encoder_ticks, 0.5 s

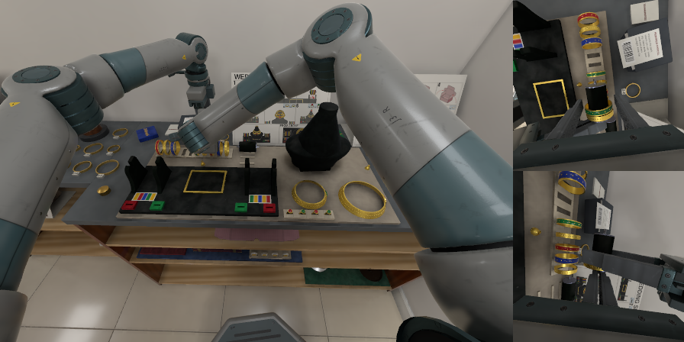R joints 109 -4 -125 94 -135 77 34, 760 67 151, 87 -11 -47, 47 -7 88, 4. L joints 98 13 -95 55 -83 92 -55, 771 109 144, 1 1 -100, 99 -13 0, 75. Torso joints 673. Base. Head -6 46. Camera 138 -8 549, 69 -8 -72, -11 -99 0
3292,2002,630,3122,517,2920,2431,4,3160,2199,967,2679,1105,3090,1418,75,673,0,0,2048,1977,2569

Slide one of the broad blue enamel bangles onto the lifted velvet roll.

3292,2002,630,3123,517,2920,2431,0,3125,2267,957,2691,1084,3058,1356,75,673,0,0,2048,1978,2569
